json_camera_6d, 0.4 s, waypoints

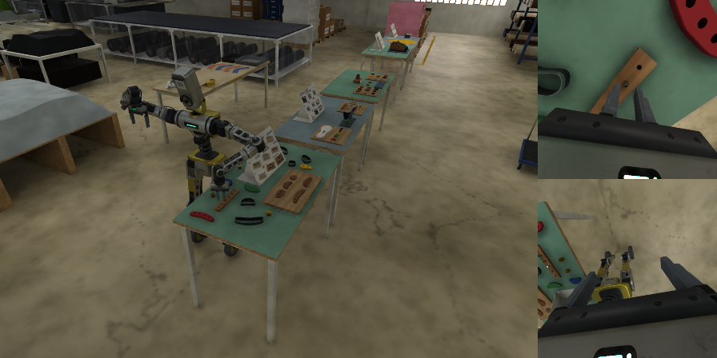R -812 -350 2108, -1 84 54, -89 -25 37, 110. L -302 125 2107, -1 84 54, -100 -2 1, 24. Base. Camera 1313, 1 -84 -54
{"right": {"position": [-0.812, -0.350, 2.108], "rotation": [-0.447, 0.482, -0.753, -0.894, -0.252, 0.370], "gripper": 0.110}, "left": {"position": [-0.302, 0.125, 2.107], "rotation": [-0.024, 0.542, -0.840, -1.000, -0.021, 0.014], "gripper": 0.024}, "base": [0.000, 0.000, 0.000]}

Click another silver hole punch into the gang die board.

{"right": {"position": [-0.812, -0.351, 2.108], "rotation": [-0.448, 0.482, -0.753, -0.894, -0.251, 0.370], "gripper": 0.110}, "left": {"position": [-0.300, 0.147, 2.122], "rotation": [-0.027, 0.540, -0.841, -1.000, -0.025, 0.016], "gripper": 0.024}, "base": [0.000, 0.000, 0.000]}
